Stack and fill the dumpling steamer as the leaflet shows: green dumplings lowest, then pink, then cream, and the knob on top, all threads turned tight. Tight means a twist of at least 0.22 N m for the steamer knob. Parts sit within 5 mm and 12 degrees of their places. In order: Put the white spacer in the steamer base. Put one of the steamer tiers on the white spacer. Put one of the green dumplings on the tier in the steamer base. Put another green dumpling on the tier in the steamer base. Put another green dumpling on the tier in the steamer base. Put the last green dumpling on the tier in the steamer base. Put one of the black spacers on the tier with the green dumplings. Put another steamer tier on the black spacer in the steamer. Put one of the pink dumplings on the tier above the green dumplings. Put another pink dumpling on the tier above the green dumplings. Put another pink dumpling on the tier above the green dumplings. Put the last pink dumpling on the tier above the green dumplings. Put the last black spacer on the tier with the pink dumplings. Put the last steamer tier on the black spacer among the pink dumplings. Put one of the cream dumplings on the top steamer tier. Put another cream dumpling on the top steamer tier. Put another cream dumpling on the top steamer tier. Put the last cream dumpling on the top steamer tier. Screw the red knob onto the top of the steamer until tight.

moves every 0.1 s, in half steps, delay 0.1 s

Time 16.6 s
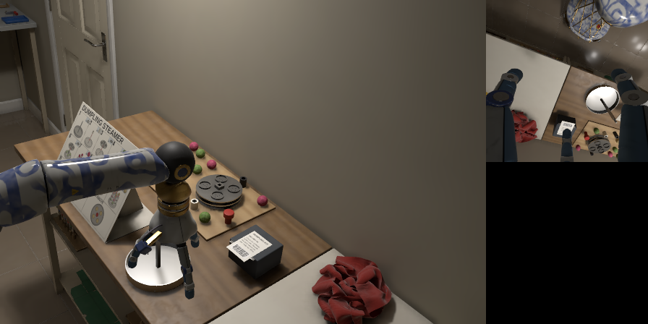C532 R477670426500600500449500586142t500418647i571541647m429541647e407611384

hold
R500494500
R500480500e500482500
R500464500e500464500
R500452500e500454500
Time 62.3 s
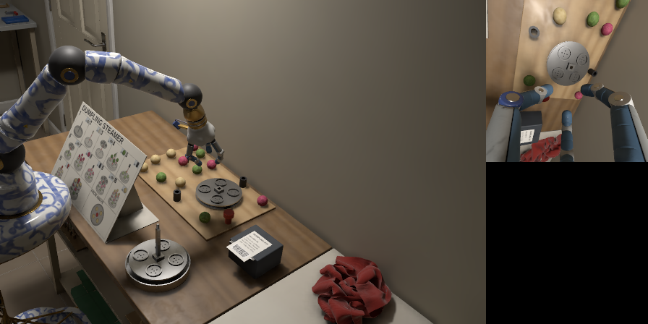C532 R488694572524594524583467545050t500467647i528516647m471516647e400608527

R496520606502506502500
R488518605502506502500e516524549
R482518601502506502500
R480520603500506504500
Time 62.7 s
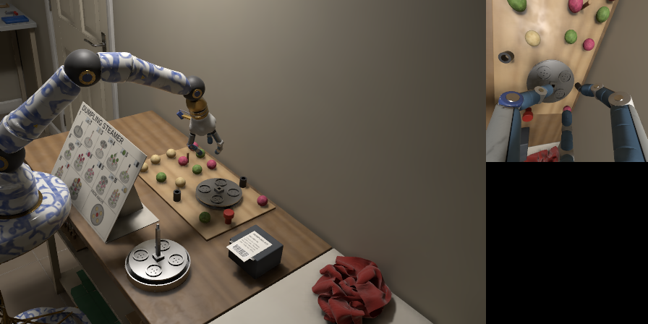C532 R486698597522595523586470541050t500467647i529516647m471516647e405615542

R482520603500506504500
R482520605502506502500
R482520601502506502500
R480520601502506504500
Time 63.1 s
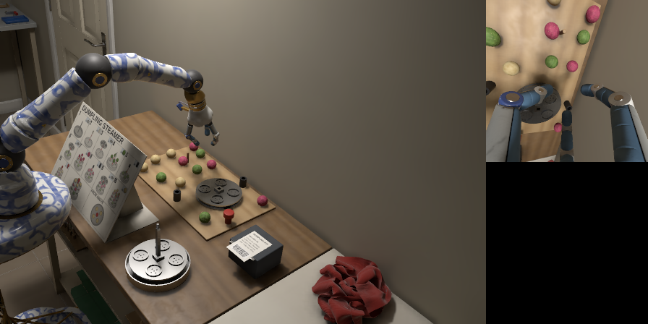C532 R482702616520595522588472538050t500467647i529516647m471516647e407621552

R480526601502504504500
R483534599500504502500
R483544591500506502500
R486560573
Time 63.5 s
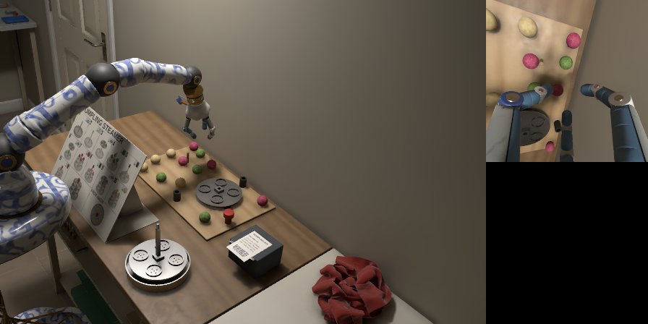C532 R478709637518596521591475534050t500467647i529516647m471516647e409633567

R492568550502502500500
R496558526502502500500
R499542508
R500520500
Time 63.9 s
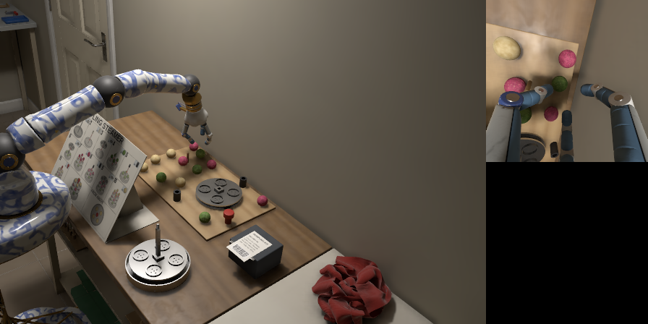C532 R476722647517596521592477532050t500467647i529516647m471516647e409646576

hold
hold
hold
R502516498
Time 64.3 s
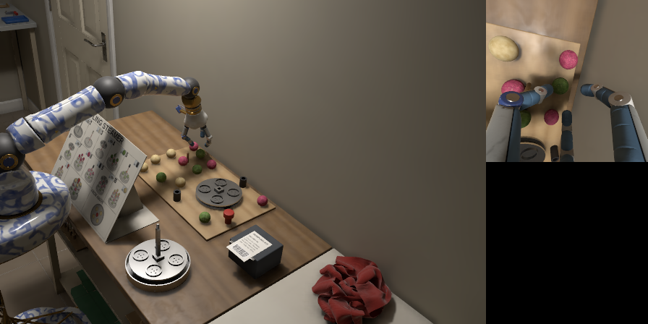C532 R476723647518596521592476532050t500467647i529516647m471516647e409647576

R502534498
R502546498
R500548498
R500540498
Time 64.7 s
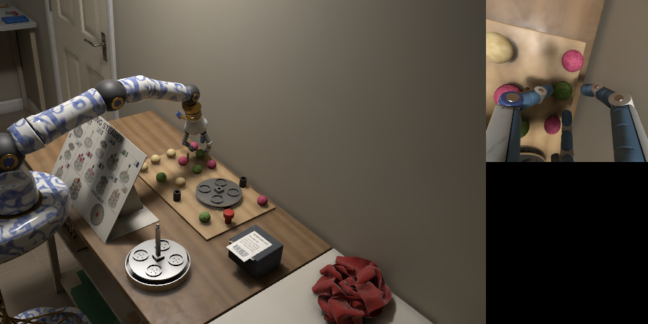C532 R477731646518596521592476532050t500467647i529516647m471516647e410650576

R500528498
R500514498
R500504500
hold
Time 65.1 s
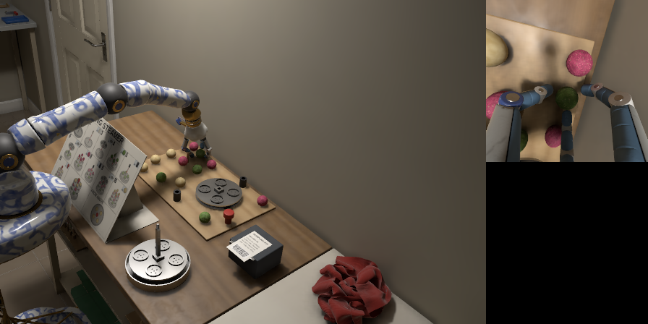C532 R477736646518596521592476532050t500467647i529516647m471516647e411652577

hold
Rt500503500i498499500m503498500
Rt500505500i496498500m505497500
Rt500505500m505497500
Rt500505500i496498500m505497500
Rt500505500i496498500m505497500
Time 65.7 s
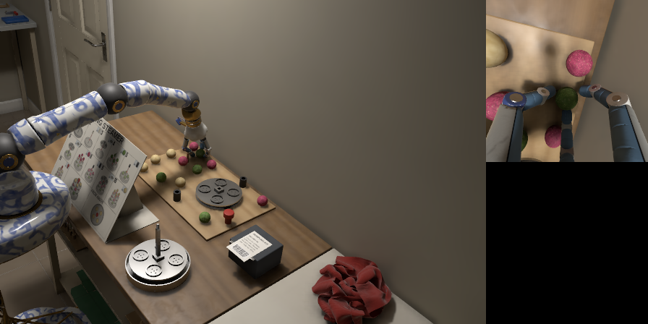C532 R477736646518596521592476532040t500472647i525515647m476513647e411652577

Rt500505500i496498500m505497500
Rt500505500i496497500m506497499
Rt500501500i500499500m502499499
Rt500504498i495497498m506497497
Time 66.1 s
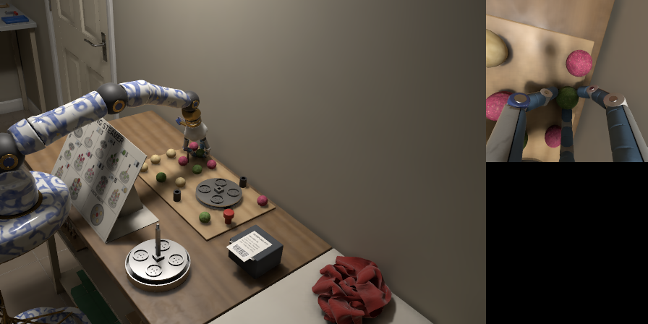C532 R477736646518596521592476532034t500476647i523513647m479512647e411652577

Rt500506497i492496496m508495496
Ri492496497
R500496500
R500490500
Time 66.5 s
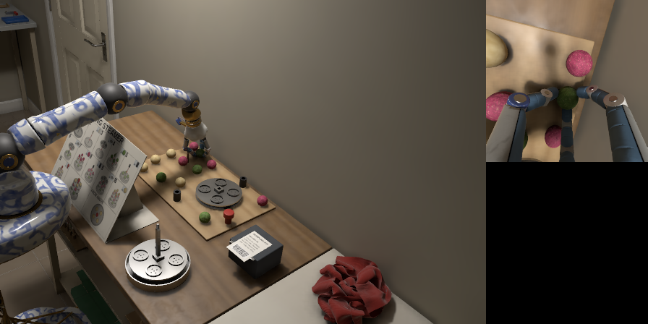C532 R477736646518596521592476532032t500477646i522513646m480512647e411652577

R500474498
R500456496
R501430488
R502410478
